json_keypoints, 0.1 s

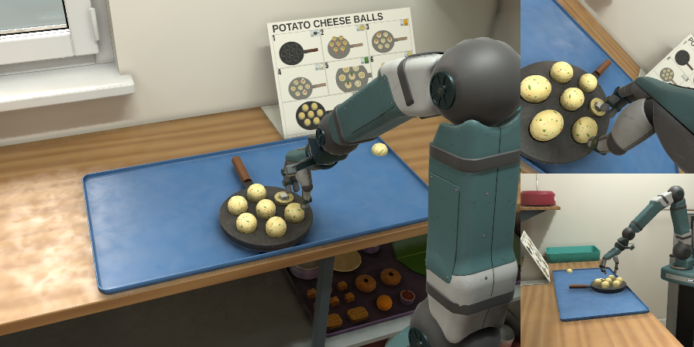R 448 -252 81, 0 0 -100, 82 -58 0, 44, tips 15 17 125, 24 76 125, 6 76 125. Base. Camera -2 562 775, 46 -68 -57, -83 -56 1
{"arm": {"points": [447.8, -252.6, 201.2, 421.8, -233.8, 81.2, 474.3, -270.8, 81.2], "thumb": [15.3, 16.8, 124.7], "index": [24.0, 75.9, 125.1], "middle": [6.2, 76.0, 125.3]}, "base": [0.0, 0.0, 0.000]}

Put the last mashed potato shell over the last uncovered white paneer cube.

{"arm": {"points": [444.8, -298.0, 212.8, 420.4, -277.4, 92.8, 469.6, -318.1, 92.8], "thumb": [14.7, 16.3, 124.7], "index": [24.0, 75.3, 125.0], "middle": [6.1, 75.7, 125.3]}}
